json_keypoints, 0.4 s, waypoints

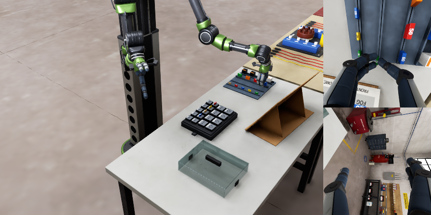R 504 -468 1259, 85 -49 -17, 15 -8 99, 126, tips 0 -75 146, 12 74 147, -12 74 147. L 559 410 882, 1 -10 -99, -7 99 -10, 0, tips 0 9 145, 12 -8 147, -12 -8 147. Base. Camera 1425 -1189 1966, -61 54 -58, 68 73 -4
{"right": {"points": [401.5, -408.7, 1279.2, 493.0, -461.8, 1186.7, 514.7, -473.9, 1330.7], "thumb": [0.0, -74.9, 145.6], "index": [11.5, 73.7, 146.7], "middle": [-11.5, 73.7, 146.7]}, "left": {"points": [557.8, 421.7, 1001.1, 557.9, 419.6, 880.7, 559.2, 399.7, 882.7], "thumb": [0.0, 9.2, 145.0], "index": [11.5, -7.6, 146.7], "middle": [-11.5, -7.6, 146.6]}, "base": [0.0, 0.0, 0.000]}

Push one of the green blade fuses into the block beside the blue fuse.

{"right": {"points": [401.2, -409.2, 1279.0, 492.7, -462.3, 1186.6, 514.5, -474.4, 1330.5], "thumb": [0.0, -74.8, 145.6], "index": [11.5, 73.6, 146.8], "middle": [-11.5, 73.6, 146.8]}, "left": {"points": [553.8, 347.1, 1058.7, 552.5, 344.7, 938.3, 548.4, 325.3, 940.4], "thumb": [0.0, -3.3, 139.3], "index": [11.5, 2.3, 142.6], "middle": [-11.5, 2.3, 142.6]}, "base": [0.3, -0.4, 0.000]}
